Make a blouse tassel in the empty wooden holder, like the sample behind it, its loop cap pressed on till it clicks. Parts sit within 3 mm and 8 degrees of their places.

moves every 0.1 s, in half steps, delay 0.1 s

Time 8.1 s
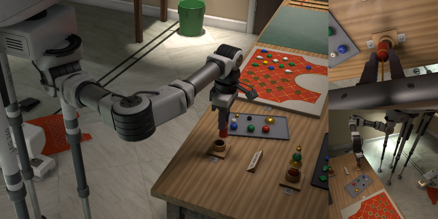C534 R542699526500600500459500409021e481644461

R500502500
R496510498
R491518494
R490526493
R492530496
R496528498
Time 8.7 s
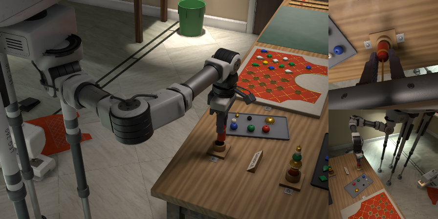C534 R540704525500600500459500409021e480647460

R499524498e500522497
R500526500e502522499
R502536499
R502542496
R500522497
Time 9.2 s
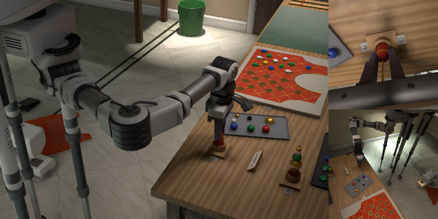C534 R540711525500600500459500409022e480651459

R500516497
hold
hold
R499506498
R497500500
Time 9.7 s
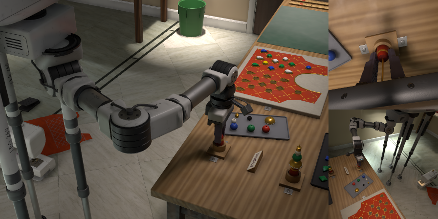C534 R540711526501600500459500409021e479651459

hold
R498502501
hold
hold
R500500500500500500500
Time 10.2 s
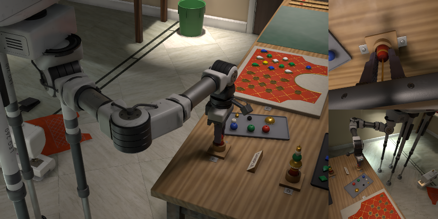C534 R540711526500600500459500409021e480651459

hold
hold
hold
R500500500500500500521
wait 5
R500496500
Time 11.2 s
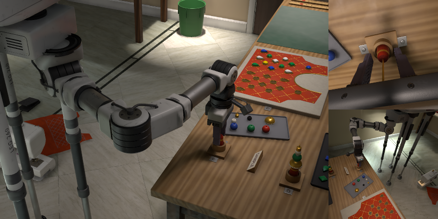C534 R540711526500600500459500409042e480651459

R498484501501500502500
R498464501
R500438500
R502418503500504500500
R510406510500510500500
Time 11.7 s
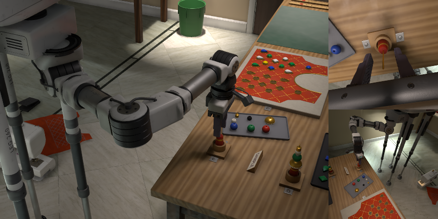C534 R540699526500600500458500409042e479645460

R528418524500514500500
R554458544500516500500
R574496561500520500500
R584516567500522500500
R584522567500522500500
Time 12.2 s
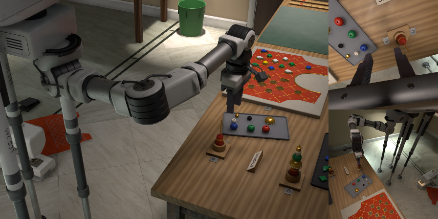C534 R555689538499600500443500418042e493639474

R582524565502522499500
R584526567500522497500
R584528567500520497500
R580536565500518497500
R574550557500514497500
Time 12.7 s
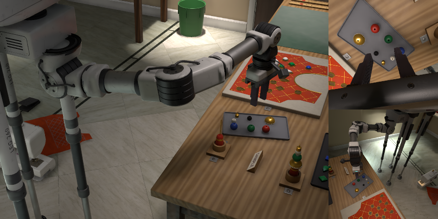C534 R577697555499600500429500430042e508643499

R562564548499508498500
R543570533499504498500
R526566518
R512550506
R504530502
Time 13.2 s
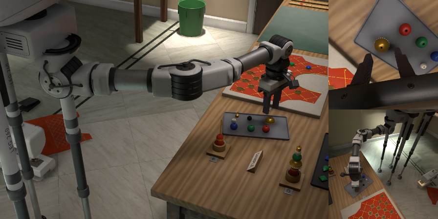C534 R587713563500600500426499433042e513651513

R502514499
hold
hold
hold
R500510500
R500520500
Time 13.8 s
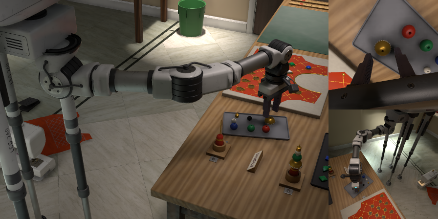C534 R588715563500600500426500433042e513653513

R502530499
R502534499
R500530500
R500518500
R500508500
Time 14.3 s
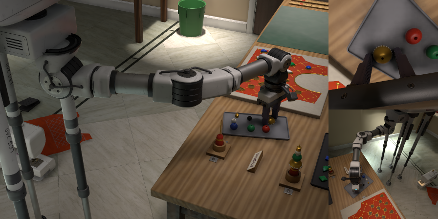C534 R588722563500600500426500433042e513656513

hold
hold
R500500500500500500488
hold
hold
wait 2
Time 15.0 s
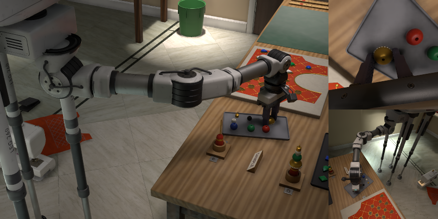C534 R588723563500600500426500433035e513656513

hold
R500500500500500500494
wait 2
R500486500
R499470498
R494446492
R483430485
R464428469
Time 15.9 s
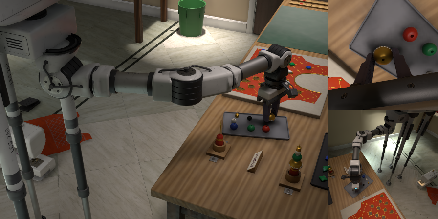C534 R587714562500600500426500433035e512651510

R447436450501500502500
R437446440
R430454435
R429456433
R429456433
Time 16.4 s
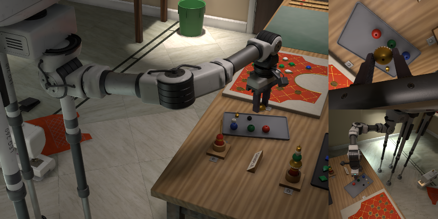C534 R571698548501600500426501433035e502642486

R429454433e447484424
R428456434e443484428
R428456434
R430460435
R439476443
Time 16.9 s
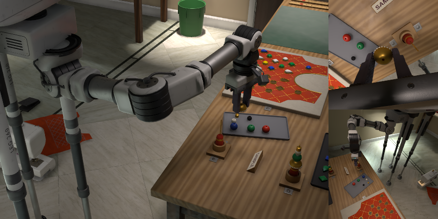C534 R552686530501600501426501433035e485637467

R452496454
R471512472
R488520487
hold
R499506498
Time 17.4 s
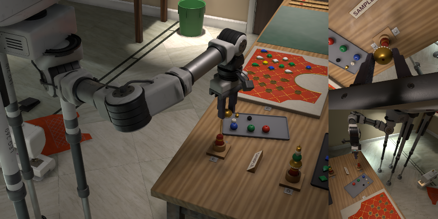C534 R543687522500600501426500433035e478638460

hold
hold
R493506508
R485512517
R485514517
R491514512
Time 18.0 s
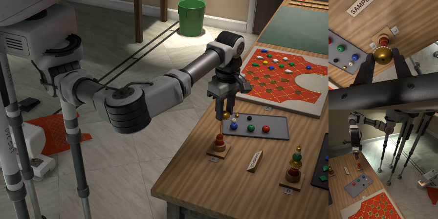C534 R541689524500600500426500433035e478638460

R495514506
R500514503
R500514500
R500516500
R500520500
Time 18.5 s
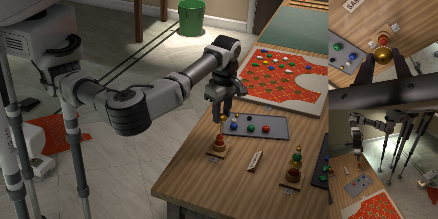C534 R540693525500600501426500433035e479640460

R500524500
R500530500
R500536500
R500540500
R502538499
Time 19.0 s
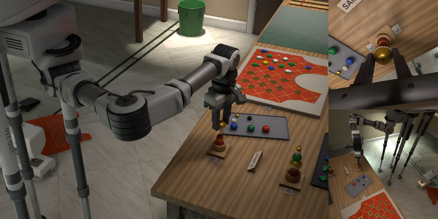C534 R540701525500600501426500433035e479644459

R502534499
R500526500
R500514500
hold
hold
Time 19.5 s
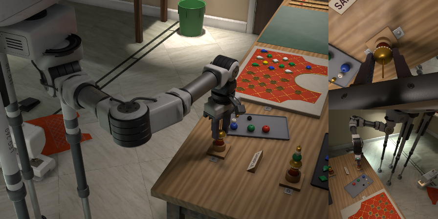C534 R540707525500600501426501433035e479647459

R500502500498500501510
R500502500500500500508
hold
hold
R500494500
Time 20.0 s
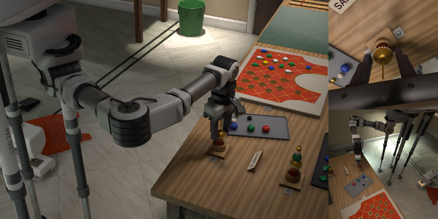C534 R540707525500600501426501433044e479647459

R500482500
R500462500
R500438500
R500418500
R502406503
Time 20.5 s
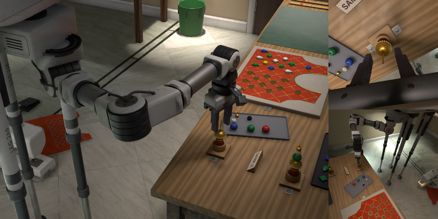C534 R540695525500600501426501433043e479641460

R508404511498500501490
R520406520
R537438532500500500500
R555490546
R563538553
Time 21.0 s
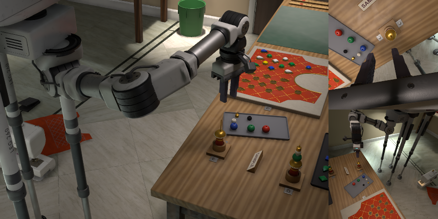C534 R548677532500600500426500433033e486632469

R559564551
R552576546
R550580542
R550582542
R549582541
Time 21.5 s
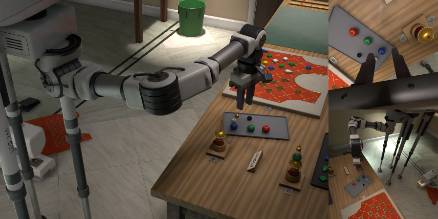C534 R563696544499600500426499433033e499641482

R541576534
R530570523
R517556512
R508540507
R502522503
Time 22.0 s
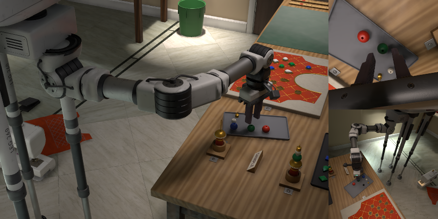C534 R570713550499600500426500433033e504650489

R500508500
hold
R500500500
hold
R500506500
R500514500
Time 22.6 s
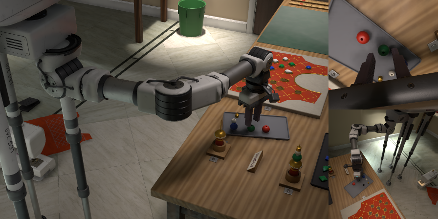C534 R570714550500600500426500433033e504650489

R499524498
R499534498
R500534500
R501524502
R500512500
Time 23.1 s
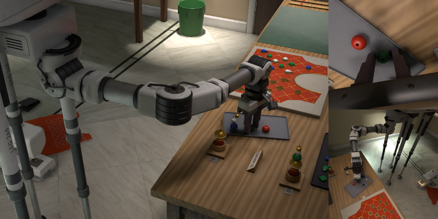C534 R570722550500600500426500433033e505654489

hold
R500502500
R500502500500500500487
hold
hold
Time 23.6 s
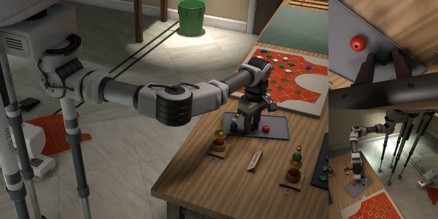C534 R570722550500600500426500433032e505654489

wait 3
R500498500500500500494
hold
R500500500
hold
hold
R500486500
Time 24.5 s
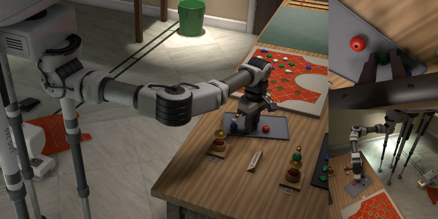C534 R570722550500600500426500433025e505654489

R497468500
R492442493
R485422487
R465416471
R449422453
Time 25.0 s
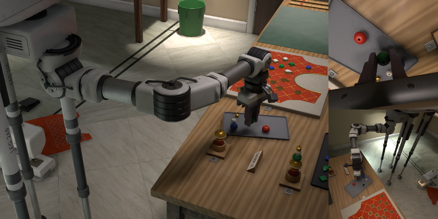C534 R567708548500600500426500433025e501646484

R439428443e450468435
R434432440
R433434438
R434438440
R440454445
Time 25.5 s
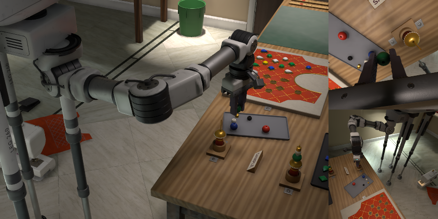C534 R550689533501600500426501433025e486637467

R448474452
R467498470
R485516487
R498516497
R500506500
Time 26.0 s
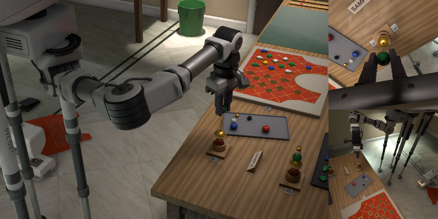C534 R541686524500600500426500433025e478636460

hold
hold
R500512503
R498522504
R498522504
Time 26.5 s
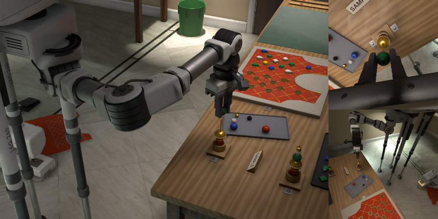C534 R541688525500600500426500433025e478637460

R498518501
R500516500
R502516499
R502520499
R500524500
